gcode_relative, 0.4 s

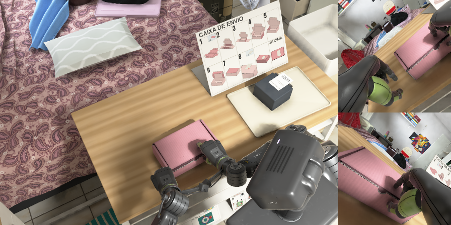R 423 -85 61, 45 -9 -89, 88 -13 46, 18, tips 15 29 124, 15 79 125, 7 43 72, -9 40 64, -21 39 58. L 401 104 104, 22 -9 -97, -92 31 -24, 10, tips 16 -29 124, 15 -65 125, 6 -44 74, -10 -40 66, -21 -39 59. Base. Camera -99 410 1347, 48 -33 -81, -62 -78 -5

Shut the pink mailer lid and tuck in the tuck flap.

T1 G91 G1 X-1.0 Y0.0 Z-2.7 A0.0 B0.0 C0.0 S0.0
T1 M100 (thumb) -1.6 -8.2 3.4
T1 M100 (index) -1.4 8.0 2.4
T1 M100 (middle) 0.0 0.1 -3.7
T1 M100 (ring) 0.0 0.0 -1.6
T1 M100 (little) 0.4 0.1 -2.9
T2 G91 G1 X-0.6 Y0.1 Z0.3
